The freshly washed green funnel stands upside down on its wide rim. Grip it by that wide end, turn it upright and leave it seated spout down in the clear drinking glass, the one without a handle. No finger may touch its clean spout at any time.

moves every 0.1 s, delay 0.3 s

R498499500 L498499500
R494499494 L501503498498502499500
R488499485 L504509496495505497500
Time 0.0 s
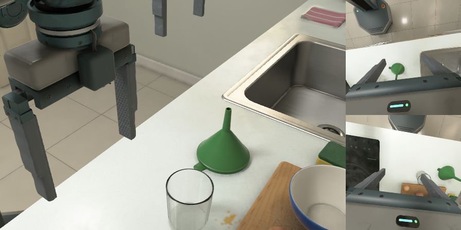C536 R475584338500600500560500580128e402533297 L506578440500600500560500580128e467507515

R479499473 L508518492490508495500
R471499464 L511525489486512492500
R469499461 L514530487484514491500
R472499465 L515532486483515490500
R480499475 L516533486482516490500
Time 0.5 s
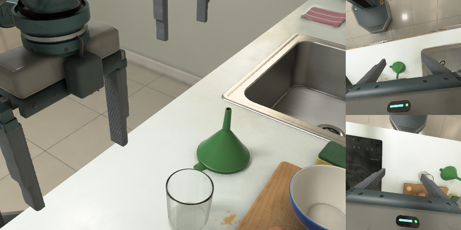C536 R470584331500600500560500580128e397534291 L508583438504600492566504575128e468513520

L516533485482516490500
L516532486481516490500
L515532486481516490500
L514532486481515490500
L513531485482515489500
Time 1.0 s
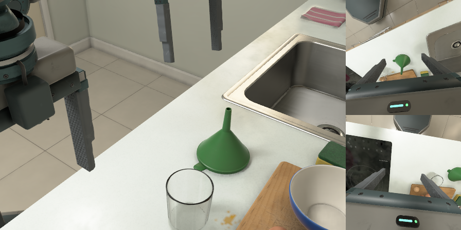C536 R463584322500600500560500580128e389535284 L514595433511594469580510559128e471531530

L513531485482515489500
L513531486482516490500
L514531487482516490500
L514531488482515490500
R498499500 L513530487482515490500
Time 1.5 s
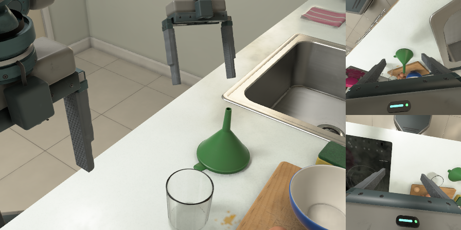C536 R463584322500600500560500580128e389535284 L521608427513582444592511538128e473559539

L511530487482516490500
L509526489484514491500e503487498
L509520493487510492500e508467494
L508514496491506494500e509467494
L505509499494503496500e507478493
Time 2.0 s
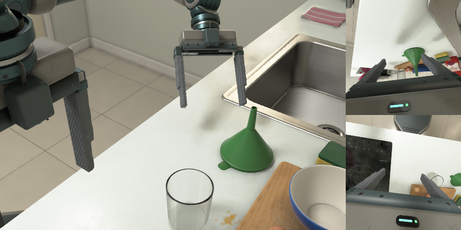C536 R463583322500600500560500580128e389535284 L526621421507564423599505514128e471577542

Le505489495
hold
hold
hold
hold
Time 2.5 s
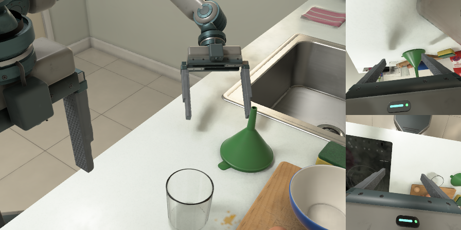C536 R463584322500600500560500580128e389535284 L529626420504554416600500506128e473569540

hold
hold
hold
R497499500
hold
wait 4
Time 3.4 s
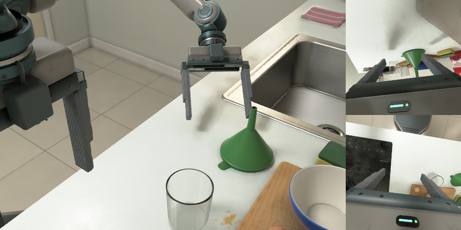C536 R463583322500600500560500580128e389535284 L529626419505554416600500506128e473569540

R498499499 L498497502
L500496504500500499500
L502495507
L503494509499501499500
L505493511499501499500
L506493512499501498500
L507494513e493533504
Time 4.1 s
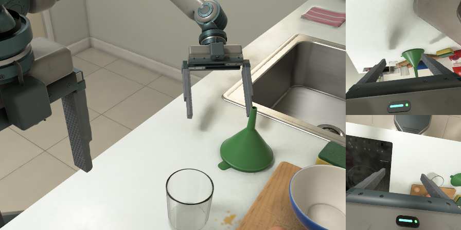C536 R463583322500600500560500580128e389535284 L530625420505554416600499505128e472570540

L508496513e493541502
L509497511500500499500e496542498
L509499509e499543493
L510501505501501499500e503543488
L510503502501501500500e505547483
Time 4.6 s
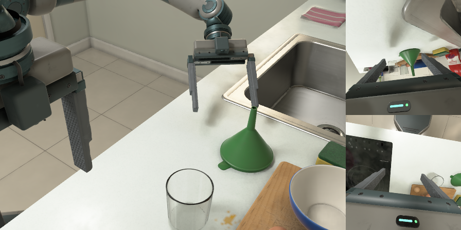C536 R463583322500600500560500580128e389535283 L533624425505553415600498504128e470581542

L510504498e508545479
L510504495502501501500e510542476
L510504492e512538473
L509502490502501501500e513533472
L508502489502500501500e513529472
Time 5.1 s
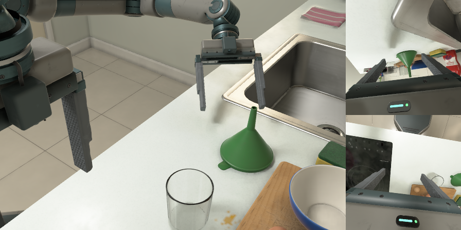C536 R463583322500600500560500580128e389535283 L538625426504554416600498503128e471601537

L506501489502500501500e512524474
L504501490502500501500e511519477
L503500492502500501500e509513482
L502499494
hold
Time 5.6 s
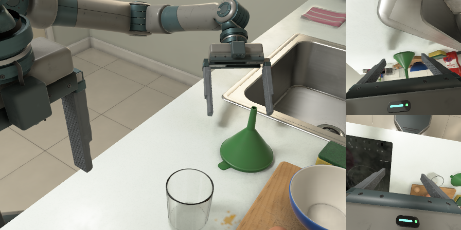C536 R463583322500600500560500580128e389535283 L542626423502556417600499502128e474611529

hold
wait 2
L498499500
L498499498
L498500489497500500500
L498502476494500500500
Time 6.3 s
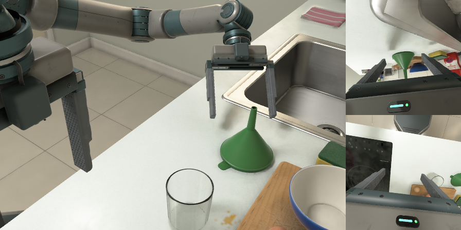C536 R463583322500600500560500580128e389535284 L543627421502557418600500502128e476614524

L498507460492501500500
L498511448491501499500
L499513449492500499500
L499513457
L499510470
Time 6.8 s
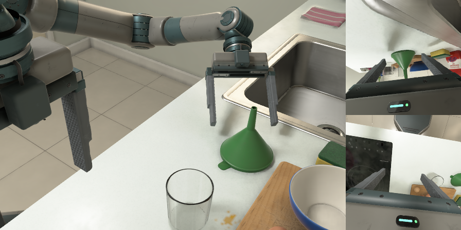C536 R463583322500600500560500580128e389535284 L543628413501553415600501502128e477618521

L498508480498500500500
L499505488
L498504493
R499499500 L499501496
hold
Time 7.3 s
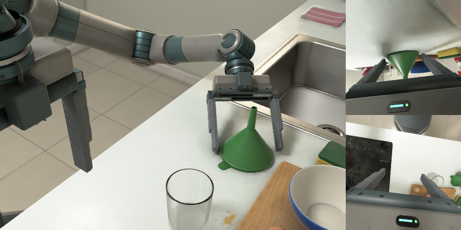C536 R463583322500600500560500580128e389535284 L543633399501547412600500501128e479626510

hold
hold
L498499500500500500476
hold
L498499500
R498499500
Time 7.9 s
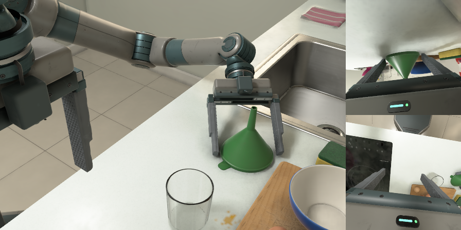C536 R463583322500600500560500580128e389535284 L543634397501547412600500501128e479628508

L497499500
L491497502500498500500
L482496504500496500500
L465494509500494500500
L449494513500494499500
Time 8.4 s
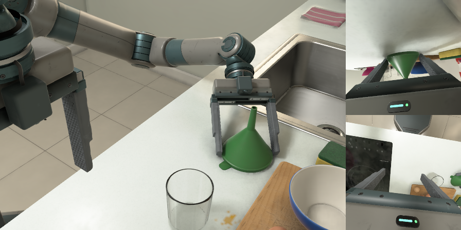C536 R463583322500600500560500580128e389535284 L542634397502547412600500502111e478628509

L437495516500494500500
L431497517500495500500
L429499517500495500500
L431500517500495500500e456499539
L442501514499496500500
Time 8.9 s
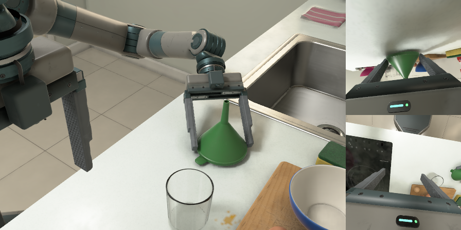C536 R463583322500600500560500580128e389535284 L527633402509547412599499510111e470626522

L456502511499496500500
L472502507500497500500
L484502504
L493501502500498500500
L496501500500499501512
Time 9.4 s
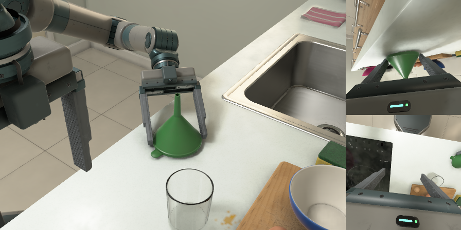C536 R463583322500600500560500580128e389535284 L503633408516547413598499517111e452627537

L498500500
hold
hold
L499499500499500500500
L499498500496500499500
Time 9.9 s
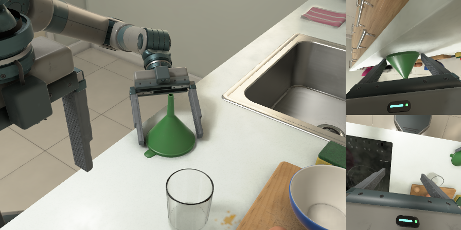C536 R463583322500600500560500580128e389535284 L501634409517547413598500519123e450627538

L499498499492500498500
L499497498487500497500
L499497498484500497500
L499497499481500496500
L499498499481500496500
L499499500483500497500
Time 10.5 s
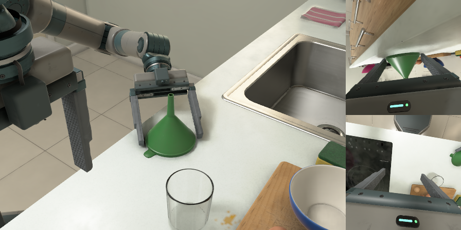C536 R463583322500600500560500580128e389535284 L501633408518536408598500519123e444634537

L499500500487499497500
L499500500491499498500
hold
hold
hold
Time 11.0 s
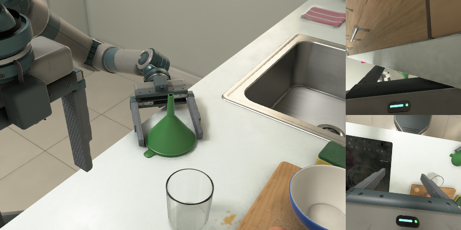C536 R463583322500600500560500580128e389535284 L501633408519515403598500519123e431646532

hold
L499499500500500500481
hold
hold
hold
hold
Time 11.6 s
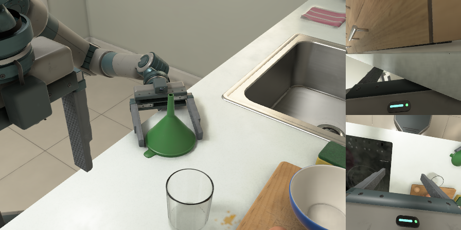C536 R463583322500600500560500580128e389535284 L501633408519513403598500519122e430647531

hold
hold
L499498500501500500504
L497498499
hold
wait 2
